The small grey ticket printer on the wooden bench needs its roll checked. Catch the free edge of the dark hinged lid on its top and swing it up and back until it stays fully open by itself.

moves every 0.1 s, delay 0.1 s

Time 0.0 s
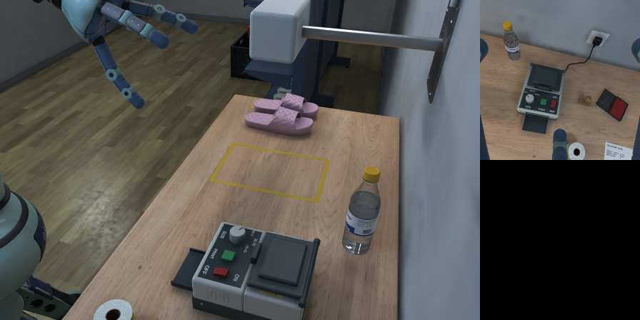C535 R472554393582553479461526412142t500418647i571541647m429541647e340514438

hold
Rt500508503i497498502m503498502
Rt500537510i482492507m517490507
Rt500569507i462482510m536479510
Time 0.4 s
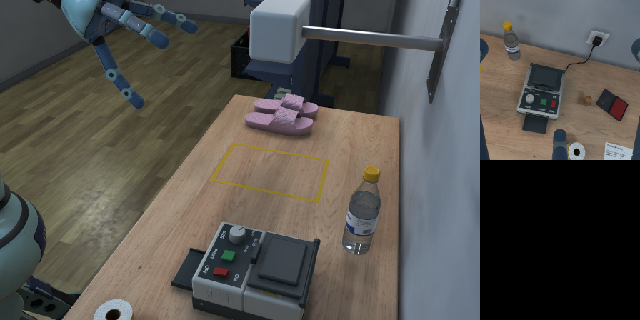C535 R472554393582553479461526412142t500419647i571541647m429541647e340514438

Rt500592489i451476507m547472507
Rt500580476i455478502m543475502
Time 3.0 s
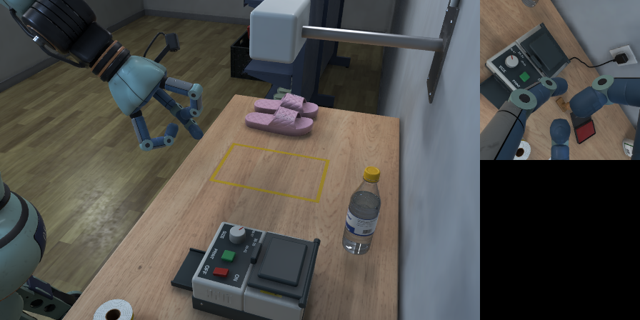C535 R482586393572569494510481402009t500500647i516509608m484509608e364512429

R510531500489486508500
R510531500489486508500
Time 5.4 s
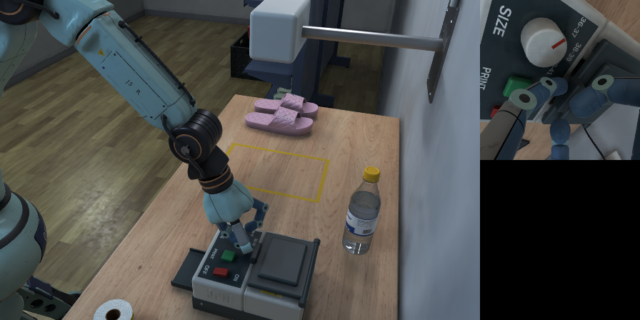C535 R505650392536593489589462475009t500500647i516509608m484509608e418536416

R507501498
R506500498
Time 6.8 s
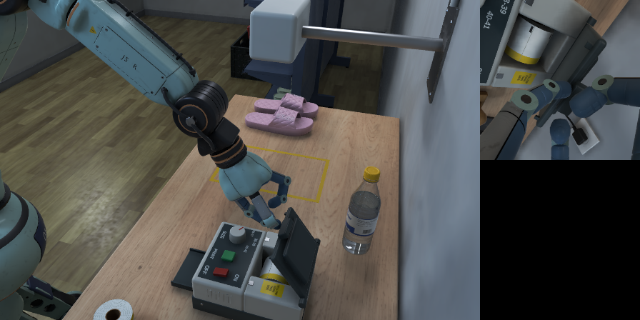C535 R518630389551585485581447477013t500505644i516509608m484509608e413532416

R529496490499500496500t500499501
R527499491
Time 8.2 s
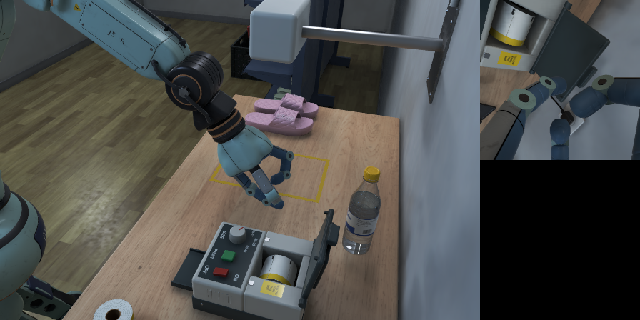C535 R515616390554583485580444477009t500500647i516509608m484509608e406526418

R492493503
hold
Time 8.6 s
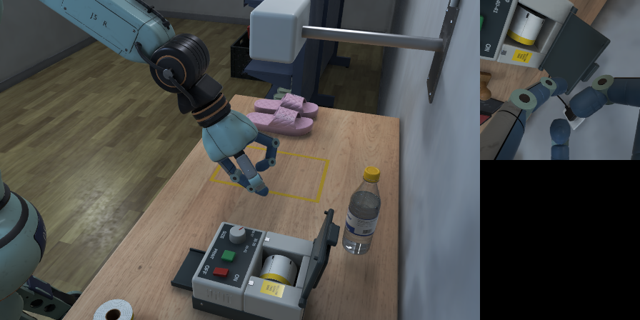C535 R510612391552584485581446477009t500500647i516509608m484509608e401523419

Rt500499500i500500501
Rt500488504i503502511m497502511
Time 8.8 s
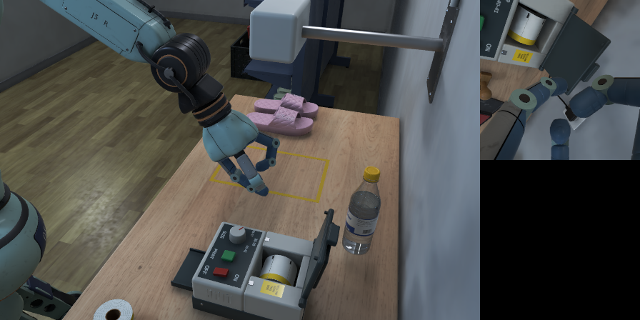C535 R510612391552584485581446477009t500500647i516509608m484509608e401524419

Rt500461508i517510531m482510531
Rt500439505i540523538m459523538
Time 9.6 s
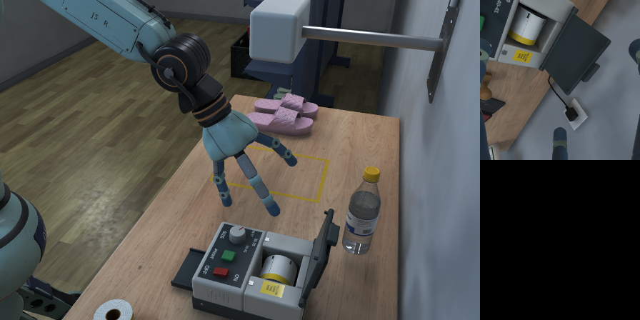C535 R510612391551584485581446477142t500420648i569540647m431540647e401524419

hold
hold
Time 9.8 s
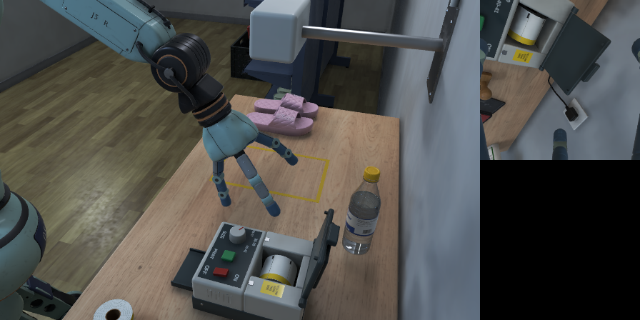C535 R510612391551584485581446477142t500418647i571541647m430541647e401524419

hold
hold
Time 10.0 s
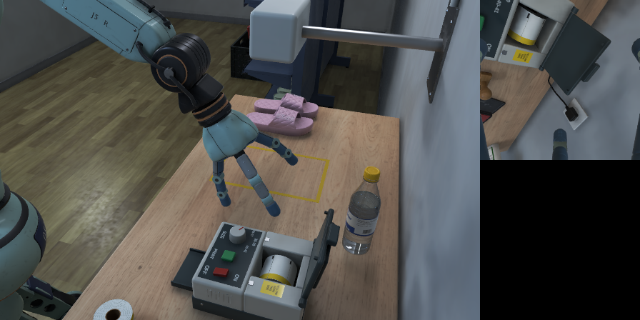C535 R510612391551584485581446477142t500418647i571541647m429541647e401524419

hold
hold
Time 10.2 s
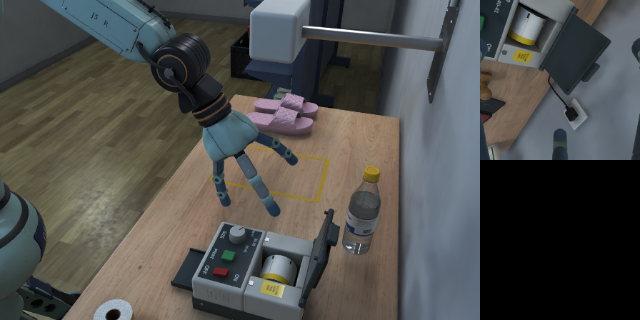C535 R510612391551584485581446477142t500418647i571541647m429541647e401524419

hold
hold
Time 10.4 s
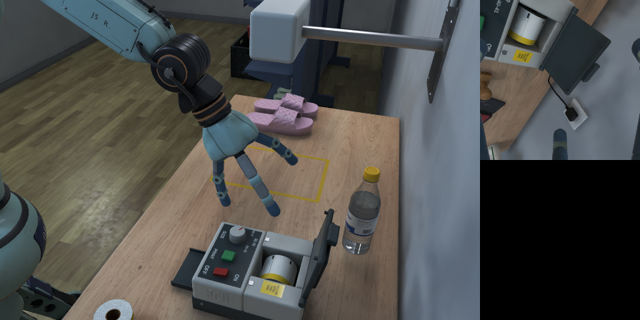C535 R510612391551584485581446477142t500418647i571541647m429541647e401524419

hold
hold
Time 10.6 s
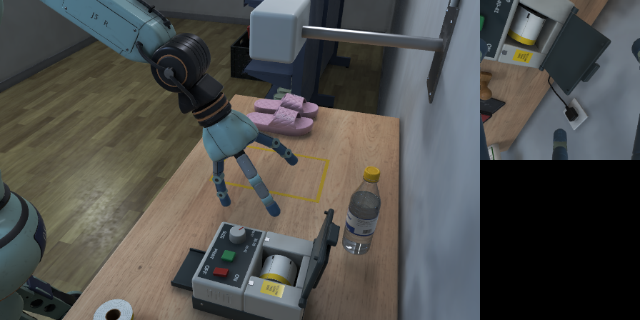C535 R510612391551584485581446477142t500418647i571541647m429541647e401524419

done
